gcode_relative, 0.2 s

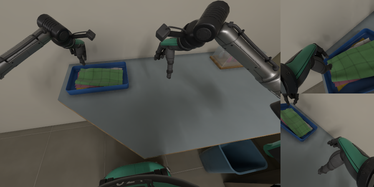R 476 -160 180, -1 8 -100, 99 16 0, 96, tips 15 -12 123, 21 104 125, 4 106 125, -13 106 122, -28 104 102. L 644 191 115, 0 7 -100, -100 3 0, 13, tips 15 -27 124, 15 -66 125, 6 -44 75, -10 -40 66, -21 -39 59. Base. Head -9 46. Camera 131 -12 472, 60 -10 -80, -15 -99 2

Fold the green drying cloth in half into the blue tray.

T2 G91 G1 X-5.7 Y0.9 Z4.6 A0.0 B0.0 C0.0 S23.9
T2 M100 (thumb) -0.1 9.0 0.1
T2 M100 (index) 0.1 -9.1 0.0
